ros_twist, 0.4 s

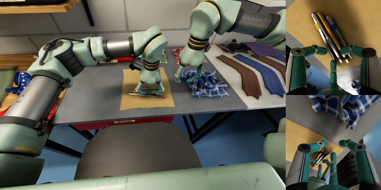R 447 -220 880, 0 0 -100, -100 -1 0, 36, tips 0 -26 146, 22 13 147, -23 13 147. L 438 -66 812, 1 0 -100, 100 -6 0, 37, tips 0 27 133, 23 -13 132, -22 -13 133. Base. Head -5 51. Camera 101 -8 1212, 62 -5 -78, -8 -100 0

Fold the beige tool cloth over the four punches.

right_twist: {linear: {x: 0.000, y: 0.000, z: 0.000}, angular: {x: 0.00, y: 0.00, z: 0.00}}
right_gripper: {position: 0.036}
right_thumb: {thumb_x: 0.000, thumb_y: 0.000, thumb_z: 0.000}
right_index: {index_x: 0.000, index_y: 0.000, index_z: 0.000}
right_middle: {middle_x: 0.000, middle_y: 0.000, middle_z: 0.000}
left_twist: {linear: {x: -0.017, y: 0.062, z: 0.043}, angular: {x: 0.00, y: 0.00, z: 0.00}}
left_gripper: {position: 0.044}
left_thumb: {thumb_x: 0.000, thumb_y: 0.008, thumb_z: 0.000}
left_index: {index_x: 0.009, index_y: -0.005, index_z: 0.000}
left_middle: {middle_x: -0.007, middle_y: -0.005, middle_z: 0.000}
cmd_vel: {linear: {x: 0.000, y: 0.000}, angular: {z: 0.000}}
head: {pan: 0.00, tilt: 0.00}
